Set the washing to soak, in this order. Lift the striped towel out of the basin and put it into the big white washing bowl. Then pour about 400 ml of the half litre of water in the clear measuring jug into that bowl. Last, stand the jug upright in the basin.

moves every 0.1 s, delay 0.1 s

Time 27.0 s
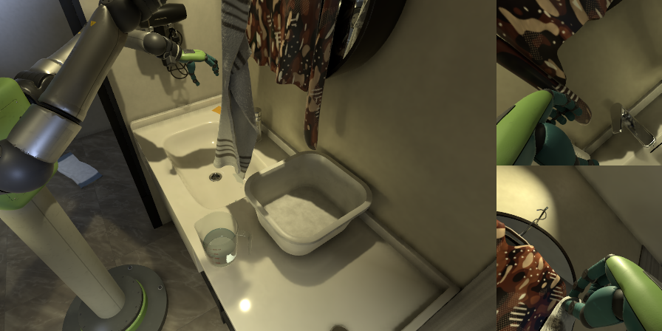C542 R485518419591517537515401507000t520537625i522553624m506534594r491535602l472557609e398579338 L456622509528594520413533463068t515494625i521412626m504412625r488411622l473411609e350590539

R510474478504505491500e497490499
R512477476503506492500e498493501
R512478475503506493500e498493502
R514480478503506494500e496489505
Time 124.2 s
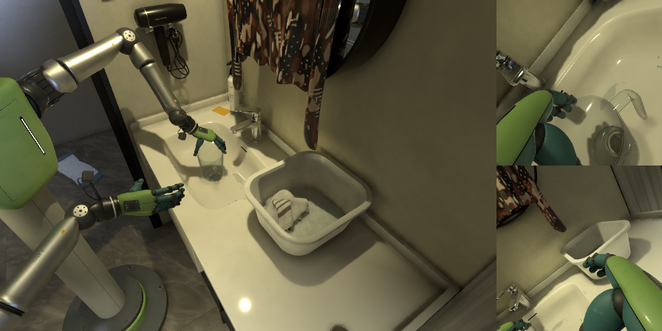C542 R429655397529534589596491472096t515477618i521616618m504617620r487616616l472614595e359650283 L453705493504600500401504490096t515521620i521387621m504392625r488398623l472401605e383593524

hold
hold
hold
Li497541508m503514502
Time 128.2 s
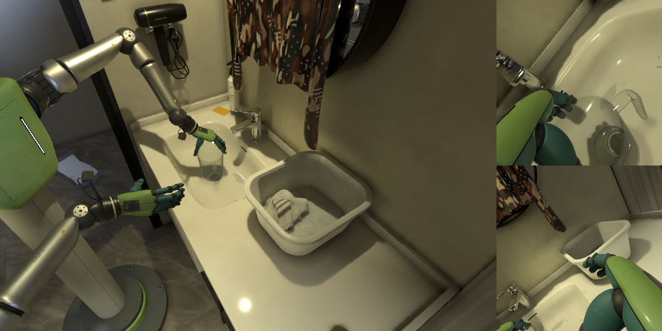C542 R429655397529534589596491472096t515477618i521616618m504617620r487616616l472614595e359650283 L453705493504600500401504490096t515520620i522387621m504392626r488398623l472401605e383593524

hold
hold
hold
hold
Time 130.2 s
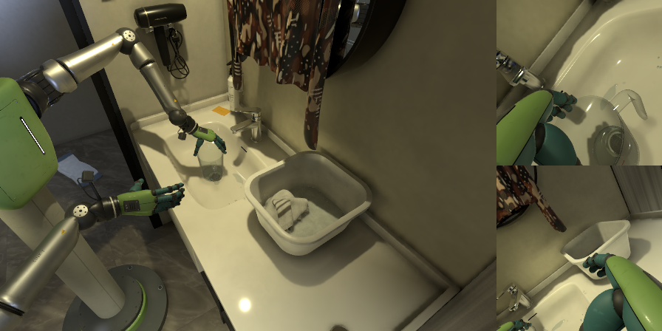C542 R429655397529534589596491472096t515477618i521616618m504617620r487616616l472614595e359650283 L453705493504600500401504490096t515520620i522387621m504392626r488398623l472401605e383593524

hold
hold
Li498537508m502513501
L500501500t500488504i499518506m501507501r500502501
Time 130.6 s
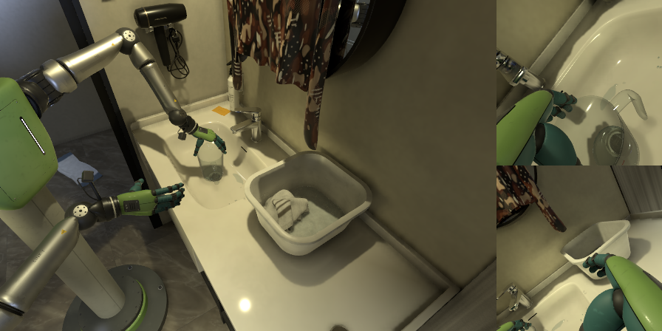C542 R429655397529534589596491472096t515477618i521616618m504617620r487616616l472614595e359650283 L453705493504600500401504490096t515521620i522387621m505392625r488398623l472401605e383593524

Lt500501500i499500500m500499500r500499500
Li499499499l500499500
Lt500501499i499499499m500498499r500499500l500498499
Li500499499m500498499r500498499l500498499
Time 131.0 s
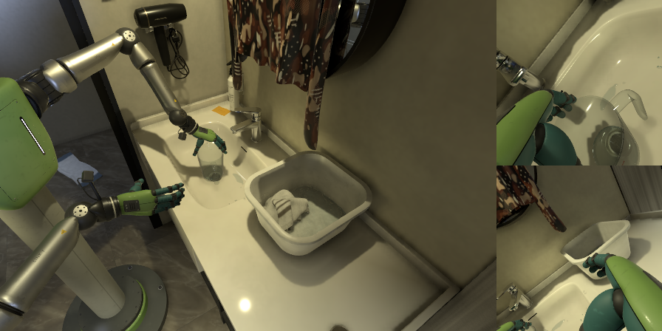C542 R429655397529534589596491472096t515477618i521616618m504617620r487616616l472614595e359650283 L454705493504600500401504490096t515524618i521385620m504390625r488397623l472400605e383593524

Lt500501499i500496498m500497498r500496498l500497498
Lt500504496i500497496m500492494r500488494l500488492
Lt500505496i500491493m500491493r500490495l500487491
Lt498502497i500494494m500493493r500489493
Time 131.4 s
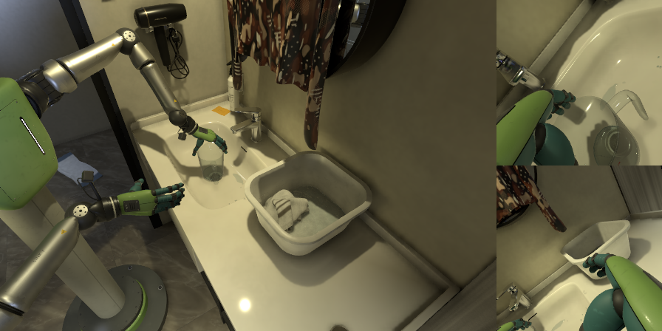C542 R429655397529534589596491472096t515477618i521616618m504617620r487616616l472614595e359650283 L453705493504600500401504490096t515528615i521381617m504383619r488387618l472390598e383593524

Lt500499500i500498498m500497497r500493495l500495496
Li500502501l500496496
L500500500e502498498
Le502498498
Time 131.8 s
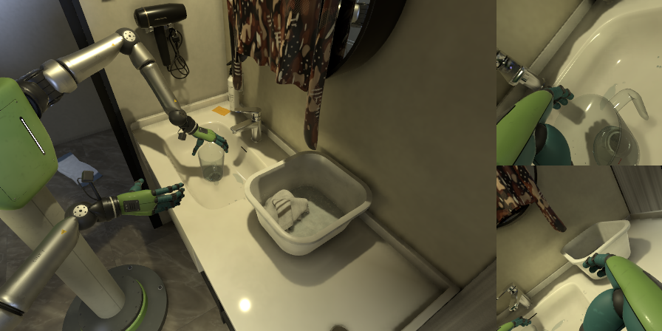C542 R429655397529534589596491472096t515477618i521616618m504617620r487616616l472614595e359650283 L453705493504600500401504490096t515527615i521379615m504379616r488380613l473385594e384593524

hold
hold
hold
hold
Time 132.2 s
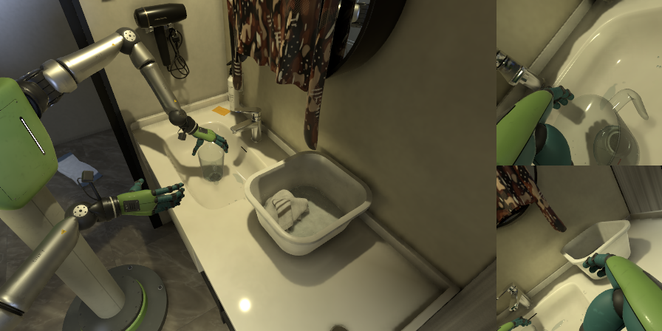C542 R429655397529534589596491472096t515477618i521616618m504617620r487616616l472614595e359650283 L453705493504600500401504490096t515527615i521380615m504380616r488380613l473386595e384592524

Li500501500
hold
hold
hold
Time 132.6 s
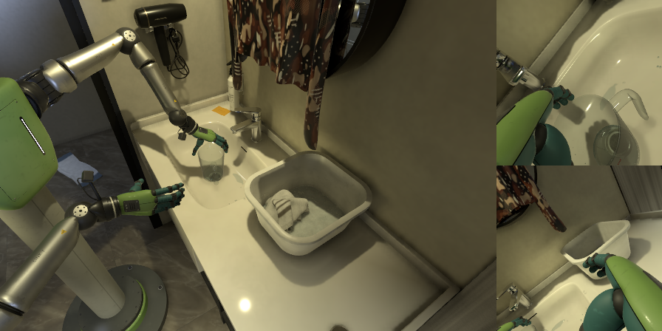C542 R429655397529534589596491472096t515477618i521616618m504617620r487616616l472614595e359650283 L453705493504600500401504490096t515527615i521381615m504380616r488380613l473386595e384592524

L500499500
L499495500
L498489499
L496484497
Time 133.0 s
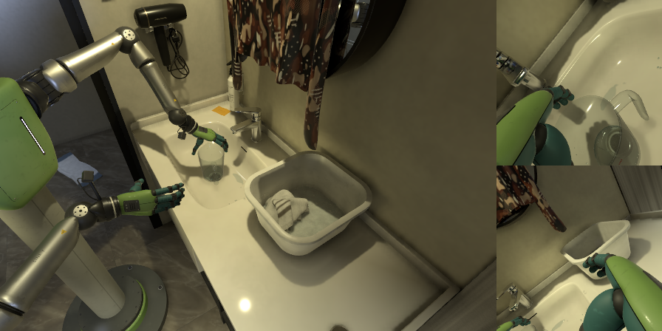C542 R429655397529534589596491472096t515477618i521616618m504617620r487616616l472614595e359650283 L453703493504600500401504490096t515527615i521381615m504380616r488380613l473386595e383591524

L495480493
L492476488500500499500
L490474484500500498500e491483501
L489471481500499498500
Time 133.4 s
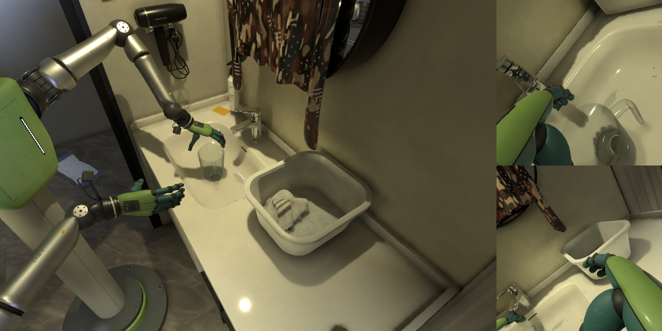C542 R429655397529534589596491472096t515477618i521616618m504617620r487616616l472614595e359650283 L449691487506600500401506489096t515527615i521381615m504380616r488380613l473386595e379584525

L490467478500499498500
L492462477501498497500
L494459478501498497500
L496457477500498497500e493471491
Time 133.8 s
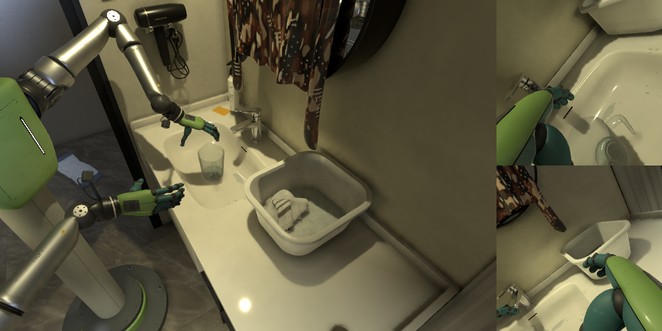C542 R429655397529534589596491472096t515477618i521616618m504617620r487616616l472614595e359650283 L446676479510599501401510487096t515527615i521381615m504380616r488380613l473386595e375575525

L497453476500498496500e493468488
L497455477501498496500
L497459479501499497500
L497468484500499498500
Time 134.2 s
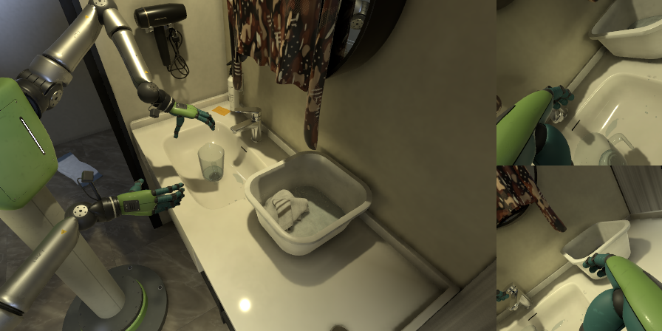C542 R429655397529534589596491472096t515477618i521616618m504617620r487616616l472614595e359650283 L444657469516599503403516484096t515527615i521381615m504380616r488380613l473386595e371562520

L498480490
L500490495500500499500
hold
L500499499
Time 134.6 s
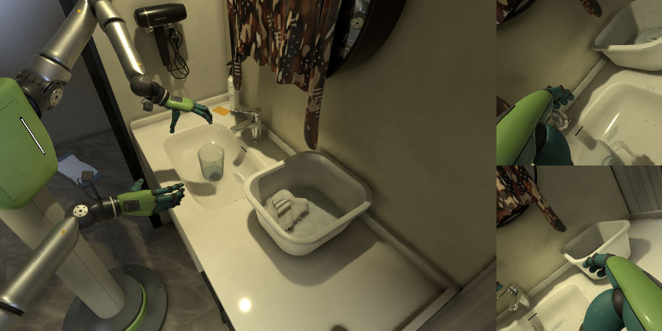C542 R429655397529534589596491472096t515477618i521616618m504617620r487616616l472614595e359650283 L444651466518598503403518484096t515527615i521381615m504380616r488380613l473386595e370559518

hold
hold
hold
hold
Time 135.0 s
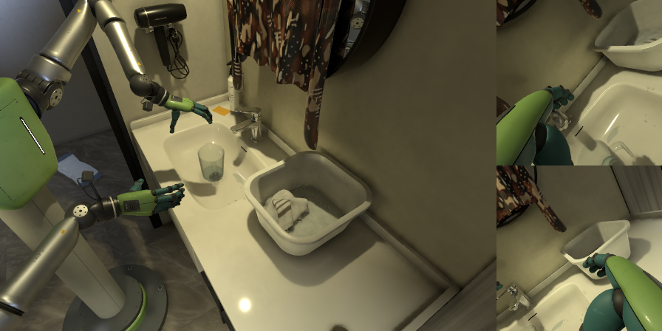C542 R429655397529534589596491472096t515477618i521616618m504617620r487616616l472614595e359650283 L444651466517598503403518484096t515527615i521381615m504380616r488380613l473386595e370559518

hold
hold
hold
hold
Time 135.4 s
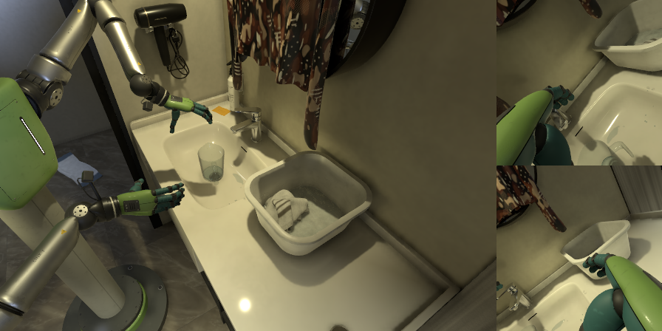C542 R429655397529534589596491472096t515477618i521616618m504617620r487616616l472614595e359650283 L444651466517598503403518484096t515527615i521381615m504380616r488380613l473386595e370559518

hold
hold
hold
hold
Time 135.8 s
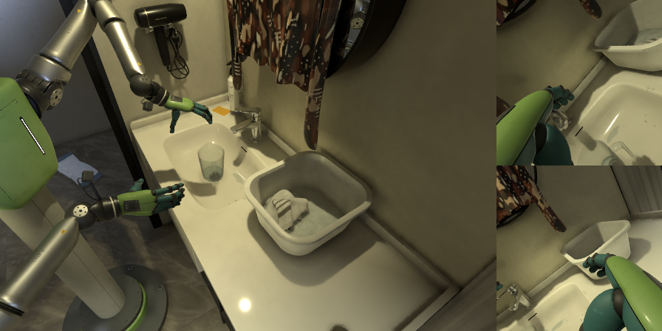C542 R429655397529534589596491472096t515477618i521616618m504617620r487616616l472614595e359650283 L444651466517598503403518484096t515527615i521381615m504380616r488380613l473386595e370559518

hold
hold
hold
hold
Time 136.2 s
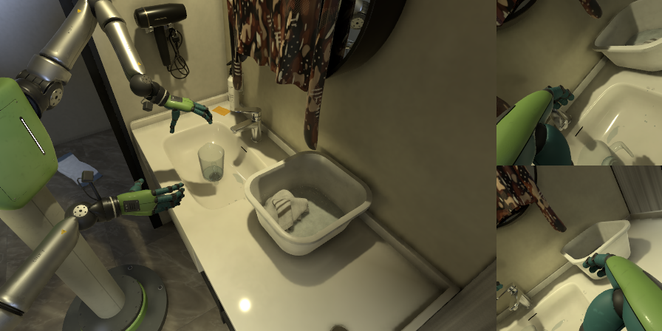C542 R429655397529534589596491472096t515477618i521616618m504617620r487616616l472614595e359650283 L444651466517598503403518484096t515527615i521381615m504380616r488380613l473386595e370559518

hold
hold
hold
hold
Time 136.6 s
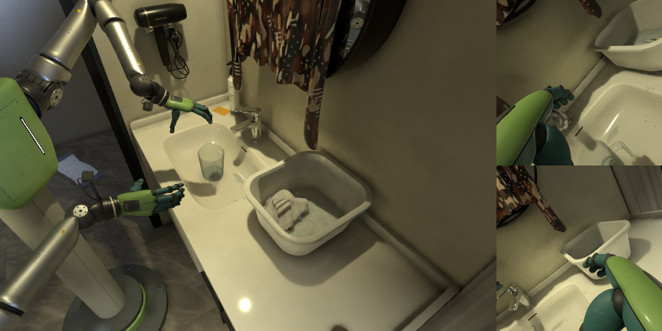C542 R429655397529534589596491472096t515477618i521616618m504617620r487616616l472614595e359650283 L444651466517598503403518484096t515527615i521381615m504380616r488380613l473386595e370559518

hold
hold
hold
hold
